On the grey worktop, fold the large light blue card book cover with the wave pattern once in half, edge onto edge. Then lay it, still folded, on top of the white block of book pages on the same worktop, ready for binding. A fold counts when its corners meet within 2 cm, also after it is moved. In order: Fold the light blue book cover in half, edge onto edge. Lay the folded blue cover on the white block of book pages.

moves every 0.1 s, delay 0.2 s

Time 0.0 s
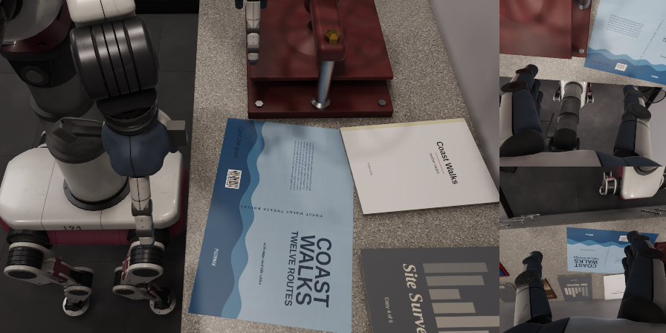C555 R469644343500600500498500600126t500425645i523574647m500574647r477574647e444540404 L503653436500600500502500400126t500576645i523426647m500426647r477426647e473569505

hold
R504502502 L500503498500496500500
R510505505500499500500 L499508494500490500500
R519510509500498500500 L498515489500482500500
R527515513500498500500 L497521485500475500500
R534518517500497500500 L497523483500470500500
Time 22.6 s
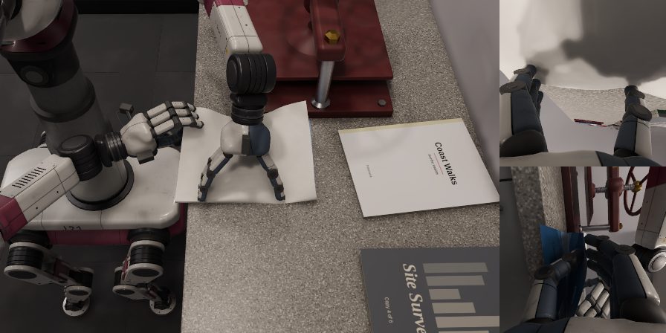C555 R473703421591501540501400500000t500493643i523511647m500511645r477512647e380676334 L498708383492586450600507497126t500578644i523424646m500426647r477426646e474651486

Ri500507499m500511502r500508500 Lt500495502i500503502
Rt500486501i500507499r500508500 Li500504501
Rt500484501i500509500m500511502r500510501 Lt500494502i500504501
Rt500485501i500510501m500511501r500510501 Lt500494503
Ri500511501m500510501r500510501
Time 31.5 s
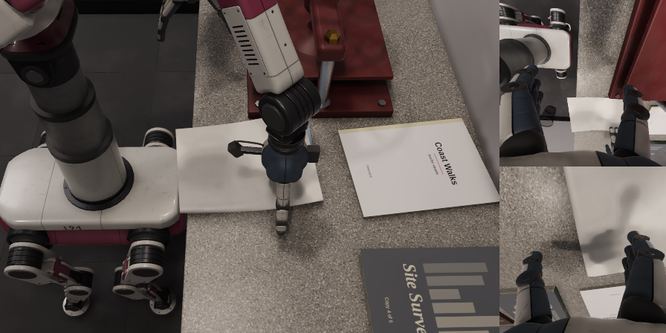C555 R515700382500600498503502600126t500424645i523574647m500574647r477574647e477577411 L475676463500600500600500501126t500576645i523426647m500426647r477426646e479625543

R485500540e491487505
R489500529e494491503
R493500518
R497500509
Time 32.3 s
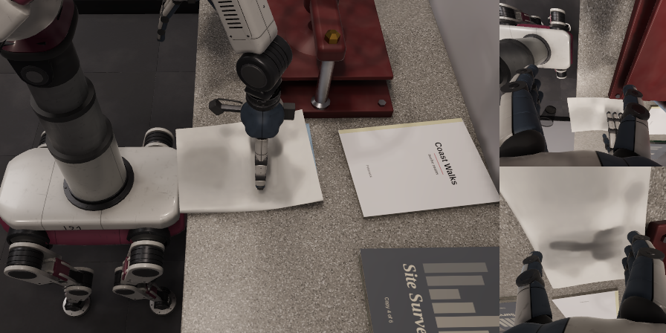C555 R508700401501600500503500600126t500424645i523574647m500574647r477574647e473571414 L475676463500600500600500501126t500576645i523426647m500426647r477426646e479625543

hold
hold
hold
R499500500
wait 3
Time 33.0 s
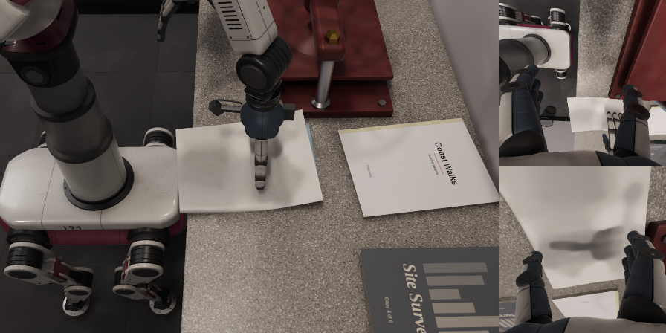C555 R508700401500600501503499600126t500424645i523574647m500574647r477574647e473571414 L475676463500600500600500501126t500576645i523426647m500426647r477426646e479625543

R496500493500499500500
R491500483500498500500
R485499470499497500500
R480499460499496500500
R476499455499496500500
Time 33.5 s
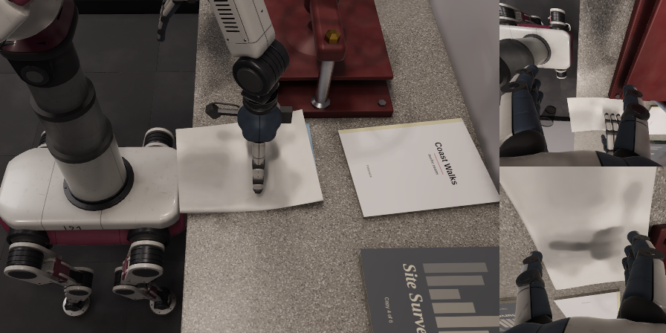C555 R506700396501600500501500600126t500424645i523574647m500574647r477574647e474569408 L475676463500600500600500501126t500576645i523426647m500426647r477426646e479625543

R475500453499496500500
R475500453498496500500
R475499453498496500500e496495462
R475499453498496501500
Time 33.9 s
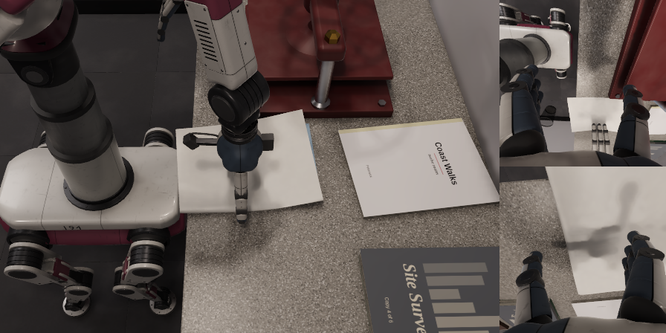C555 R496700378501600499495501600126t500424645i523574647m500574647r477574647e474565389 L475676463500600500600500501126t500576645i523426647m500426647r477426646e479625543

R476501455498496501500
R482509465499497500500
R488516478499498500500
R495519489
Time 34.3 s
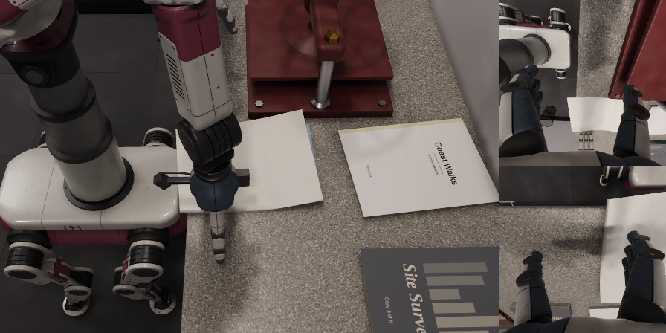C555 R486700359501600497489503599126t500424645i523574647m500574647r477574647e471565372 L475676463500600500600500501126t500576645i523426647m500426647r477426646e479625543

R499517497
R500511500
R500504501
R500502503
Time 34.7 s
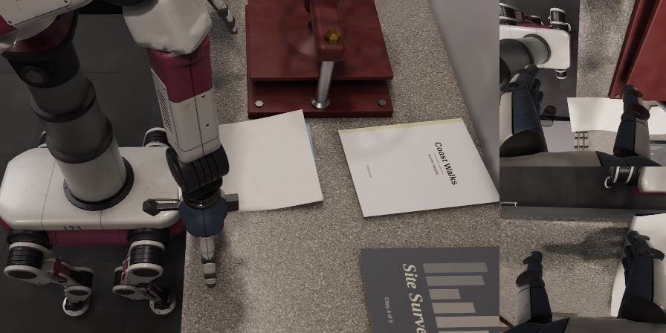C555 R483707355500600497488503599126t500424645i523574646m500574647r477574647e473570366 L475676463500600500600500501126t500576645i523426647m500426647r477426646e479625543

R500504505
R500505507
R499507507i500498501r500501500
R499509506
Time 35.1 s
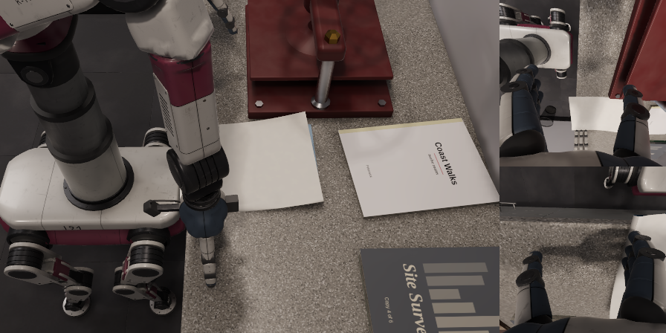C555 R483708356500600497488503599126t500424645i523575646m500575646r477573647e473571366 L475676463500600500600500501126t500576645i523426647m500426647r477426646e479625543

R499510504i500497502
Ri500496502m500498501r500502499
R500504501i500495502
R500491501i500494502m500497501
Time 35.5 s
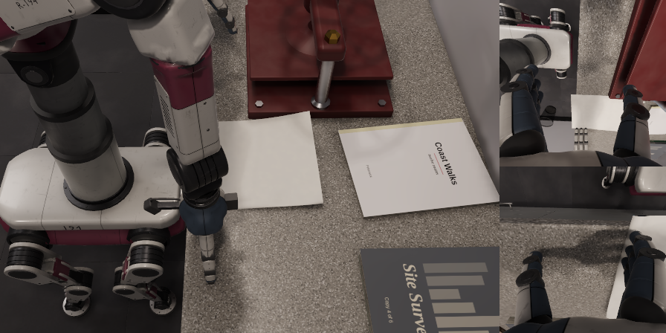C555 R483709358500600499489501599126t500424645i523577646m500575646r477573647e474572364 L475676463500600500600500501126t500576645i523426647m500426647r477426646e479625543

R503477501i500494502
R514471501 L500500500
R527473502i500501500m500501500r500500499
R541484502i500502499r500499500
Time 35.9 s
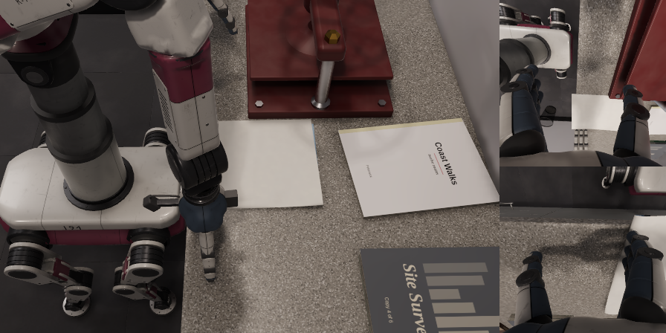C555 R484704358501600498488502599126t500424645i523572648m500573647r477575646e472566372 L475676463500600500600500501126t500576645i523426647m500426647r477426646e479625543

R549495501i500503499
R552500501e515521528
R552500501e514523520
R551500502e513524516
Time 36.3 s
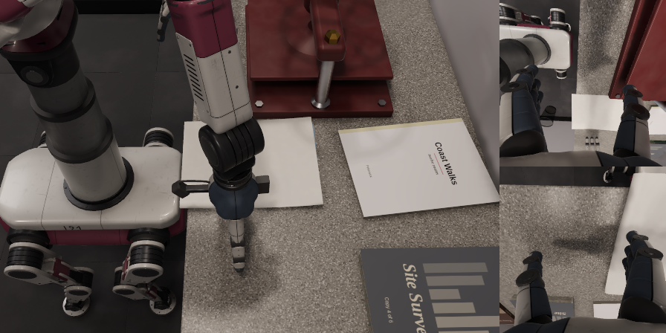C555 R501698358500600497488503599126t500424645i523573647m500574647r477574646e477570388 L475676463500600500600500501126t500576645i523426647m500426647r477426646e479625542

R550500501e512526512
R547500501e511526507
R541500501e509523503
R529500501
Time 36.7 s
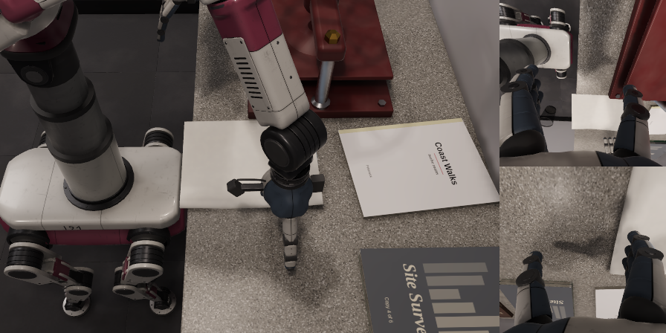C555 R522698359500600497488503599126t500424645i523574647m500574647r477574646e482581394 L475676463500600500600500501126t500576645i523426647m500426647r477426646e479625543

R518500501
R508500500
hold
hold
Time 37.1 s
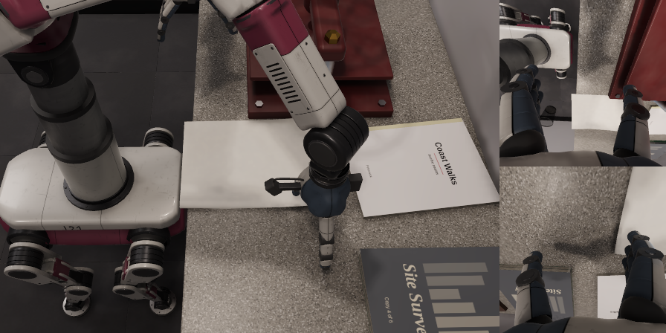C555 R533698360500600497488503599126t500424645i523574647m500574647r477574646e484587394 L475676463500600500600500501126t500576645i523426647m500426647r477426646e479625543

hold
R496505500500502500500
R492511500500504500500
R489517500500506500500
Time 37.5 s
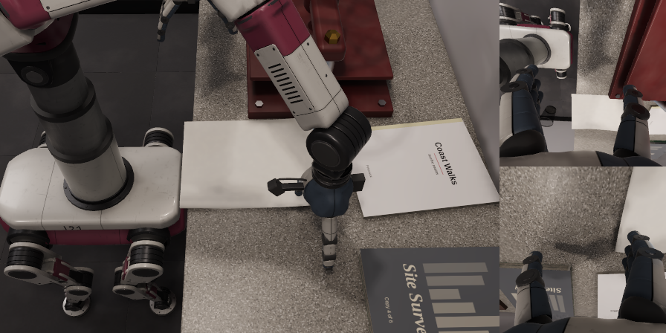C555 R533698359501600497489503599126t500424645i523574647m500574647r477574646e484587394 L475676463500600500600500501126t500576645i523426647m500426647r477426646e479625543

R488520500500507500500
R492519500
R496515500
R499511499
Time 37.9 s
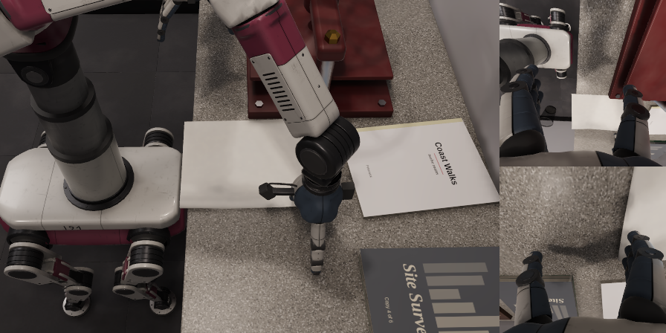C555 R529705359500600497497503600126t500424645i523574647m500574647r477574646e485590394 L475676463500600500600500501126t500576645i523426647m500426647r477426646e479625543

R500509498
R500508498
R500506499i500499500m500499500
R500505500
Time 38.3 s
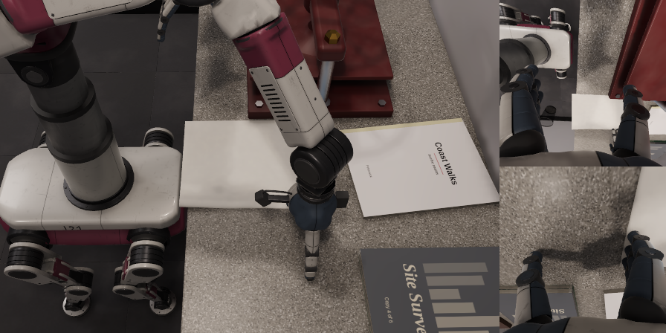C555 R529709359500600497497503600126t500424645i523575646m500575646r477574646e486592393 L475676463500600500600500501126t500576645i523426647m500426647r477426646e479625543

R500502500r500499501
R500489500i500497501m500497501
R498475503e494480509
R493470516e490471517
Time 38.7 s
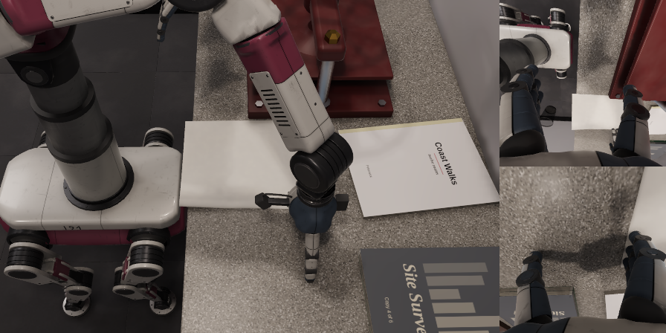C555 R529709359500600498497502600126t500424645i523576646m500576646r477575646e486591392 L475676463500600500600500501126t500576645i523426647m500426647r477426646e479625543

R487475531500500500500i500500501m500500501
R482486543i500501500m500501500
R479496548501500500500
R478501550502500501500
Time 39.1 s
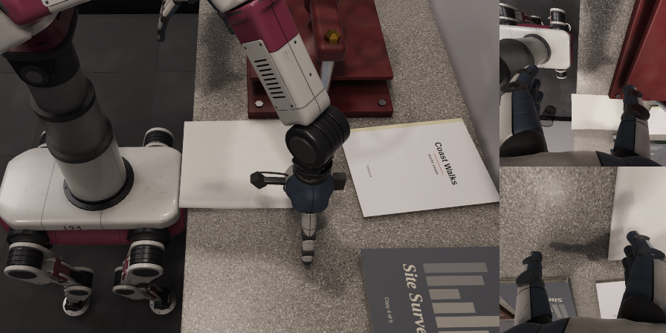C555 R525699367501600497497503600126t500424645i523574647m500574647r477574647e481580402 L475676463500600500600500501126t500576645i523426647m500426647r477426646e479625543

R478502550e487488525
R479502547502500500500e488486515
R481501542502500500500e490486506
R487500531e494489501
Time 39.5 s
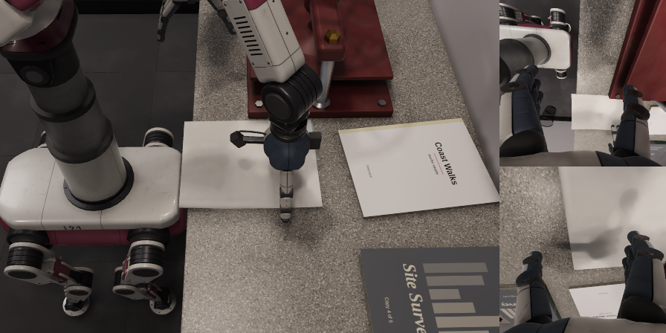C555 R516699388500600499497501600126t500424645i523574647m500574647r477574647e476575412 L475676463500600500600500501126t500576645i523426647m500426647r477426646e479625542

R492501519e497494500
R497501509
R499500503
hold
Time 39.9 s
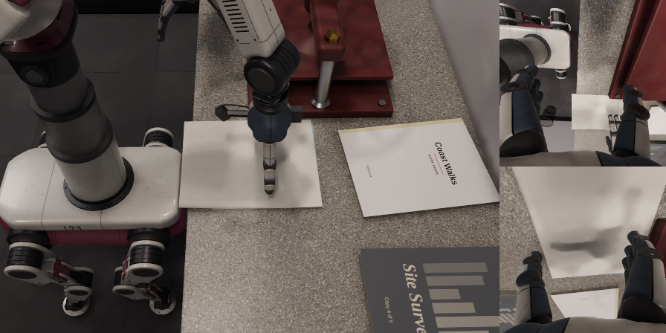C555 R511699399501600500497500600126t500424645i523574647m500574647r477574647e474572413 L475676463500600500600500501126t500576645i523426647m500426647r477426646e479625543

hold
hold
R500508500
R499516499
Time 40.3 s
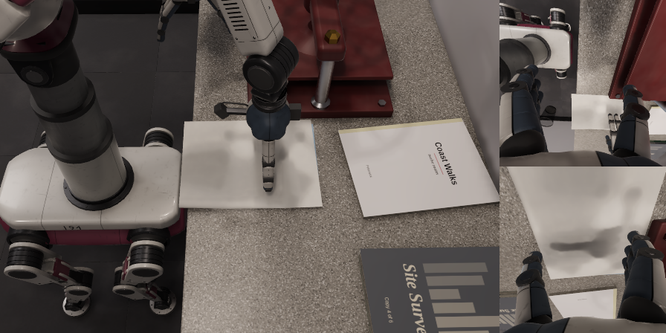C555 R511699400500600500497500600126t500424645i523574647m500574647r477574647e474572413 L475676463500600500600500501126t500576645i523426647m500426647r477426646e479625543

R498522499
R499524499500501500500
R499521500
R500515500
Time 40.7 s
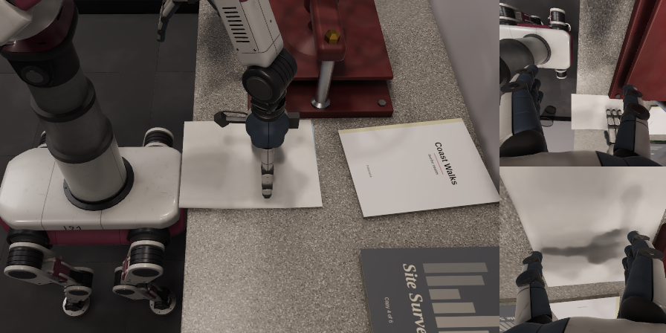C555 R510707399500600501498499600126t500424645i523574647m500574647r477574647e477578412 L475676463500600500600500501126t500576645i523426647m500426647r477426646e479625543

R500508500
R499506498
R499506491t500501500
R498506483
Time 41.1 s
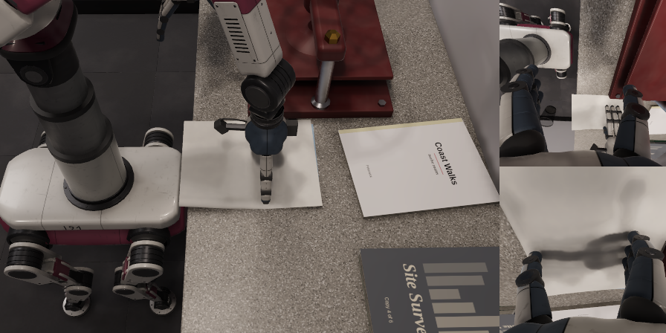C555 R510710399501600500498500600126t500424645i523574646m500574647r477574647e478580411 L474676463500600500600500501126t500576645i523426647m500426647r477426646e479625543

R496506472i500499500m500499500r500499500e507500470
R495505465i500498501e507500464
R494505462m500497501e506501466
R494505463i500497501r500498501e505503472
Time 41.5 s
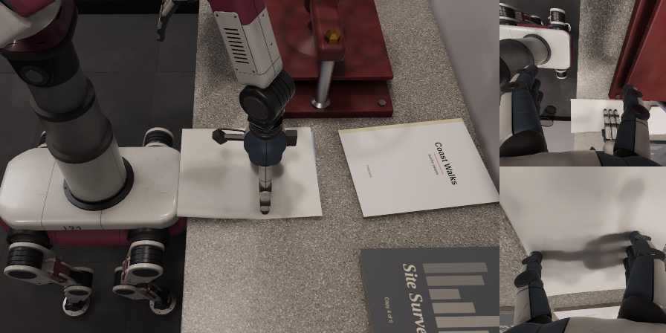C555 R509710390501600500498500600126t500424645i523575646m500575646r477575646e480579402 L474676463500600500600500501126t500576645i523426647m500426647r477426646e479625543

R494505463e504503472
R495505462i500497501m500497501r500497501e503504470
R495505461m500497501
R495505462
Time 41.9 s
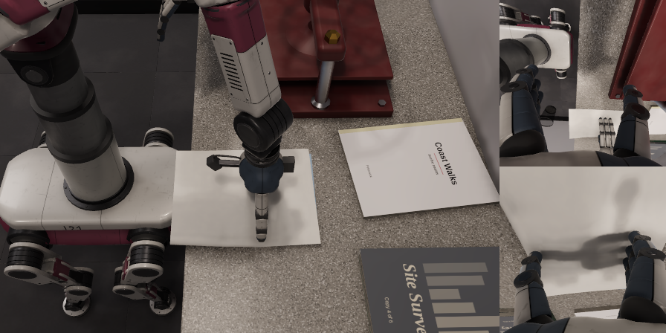C555 R507710375501600500498500600126t500424645i523575646m500575646r477575646e481579391 L475676464500600500600500501126t500576645i523426647m500426647r477426646e479625543

R494505462i500497501m500497501e501505473
R494505462t500501501e501506475
R495505462m500496501r500497501e500506475
R495505464i500497501
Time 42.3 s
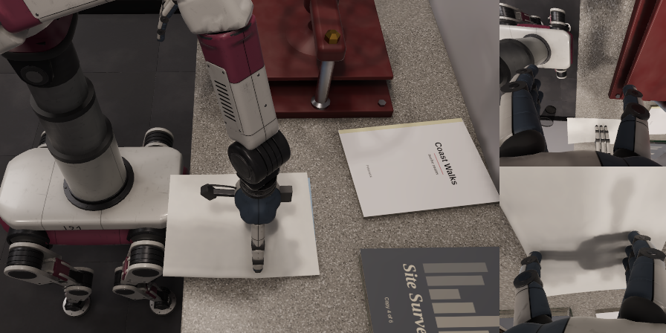C555 R505710360501600500498500600126t500423644i523574646m500574646r477574646e481579381 L475676464500600500600500501126t500576645i523426647m500426647r477426646e479625543

R496505473t500502501i500497501
R497504482i500497502m500497502r500498501
R498499490t500503501
R499492495
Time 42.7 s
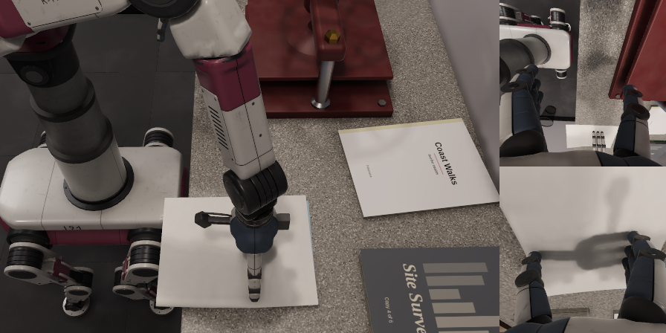C555 R504710349500600500498500600126t500423645i523574646m500574646r477574646e480580374 L475676463500600500600500501126t500576645i523426647m500426647r477426646e479625543

R500484499i500498501m500499501r500500501
R500478501i500501499m500502499r500501499
R500480501t500499500i500503499r500502500
R500487500
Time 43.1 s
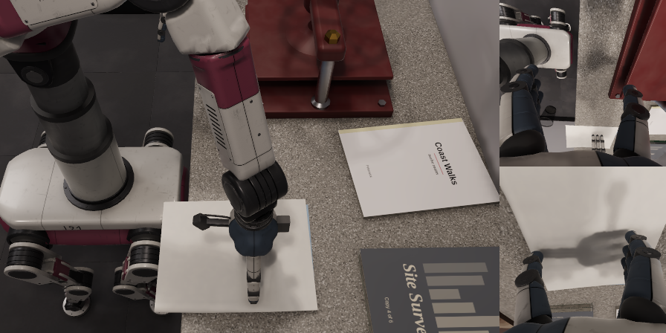C555 R504704348500600500498500600126t500426646i523571648m500572648r477573647e478576375 L475676463500600500600500501126t500576645i523426647m500426647r477426646e479625543

R500495499i500502499
hold
Rr500499500
hold
